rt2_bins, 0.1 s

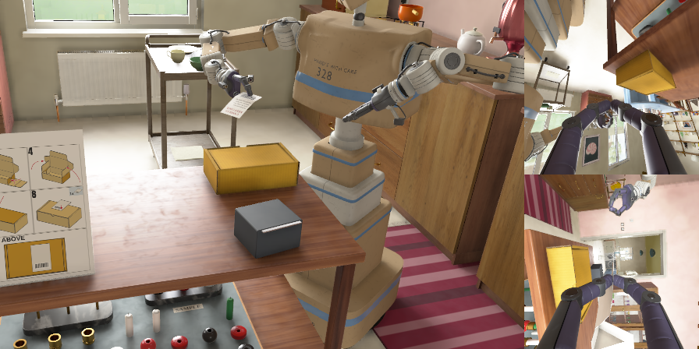R 452 -124 988, 36 93 -5, 14 0 99, 0, tips 0 -4 145, 0 7 145. L 397 194 992, 16 -75 -64, 98 20 0, 0, tips 0 6 145, 0 -8 146. Base. Camera 1671 864 1497, -72 -54 -44, -63 78 6

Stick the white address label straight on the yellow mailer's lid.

0 128 128 128 128 128 128 255 128 128 128 128 128 128 128 128 128 128 128 128 255 128 128 128 128 128 128 129 114 137
